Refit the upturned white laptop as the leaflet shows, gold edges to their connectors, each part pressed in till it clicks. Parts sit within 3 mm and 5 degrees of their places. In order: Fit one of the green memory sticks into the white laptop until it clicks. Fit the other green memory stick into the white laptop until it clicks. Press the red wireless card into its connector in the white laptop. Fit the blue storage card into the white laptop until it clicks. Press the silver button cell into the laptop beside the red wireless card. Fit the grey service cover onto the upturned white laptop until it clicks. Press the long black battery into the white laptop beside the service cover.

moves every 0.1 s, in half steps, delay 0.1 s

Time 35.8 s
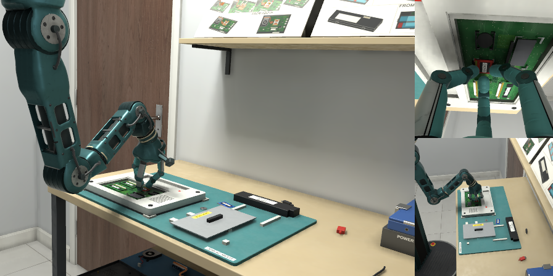C510 R456591556482596519408490463014t500482652i517510652m493504649e420567489

hold
hold
hold
hold
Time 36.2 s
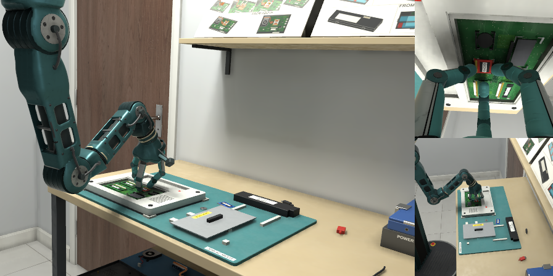C510 R456591556482596519408490463028t500478652i519511653m481511652e420567489

R500494500
R500490500498500500500t500503500i497499500m502499500
R502492499490500491500t500505500i496497500m504498500
R504496499480500480500t500505500
R504500499473500475500t500505500i495497500m504497500
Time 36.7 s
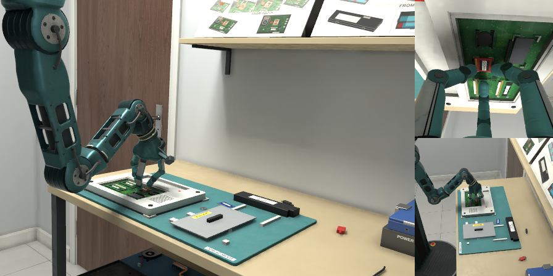C510 R456590555484597517407491463024t500480652i518510653m482510652e420567490

R504502499473500477500t500502499i497498499m503498499
R504502499483500485500t500505498i493496497m507496497
R502504499493500494500t500504500i496498500m504498500
R500506498t500503501
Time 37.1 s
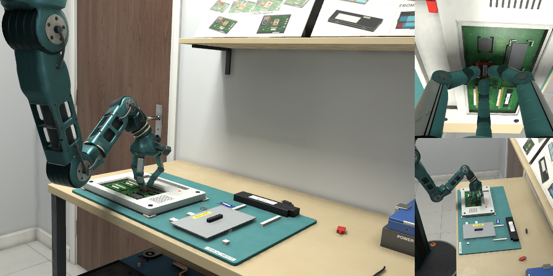C510 R457590555499600500407500464013t500485651i513507652m487507652e419566495

R500506500t500502501i498499501m501499501
R500506500t500504500i496498500m503498500
R500506500t500505500i496498500m504498500
R500504500i496498500m504498500
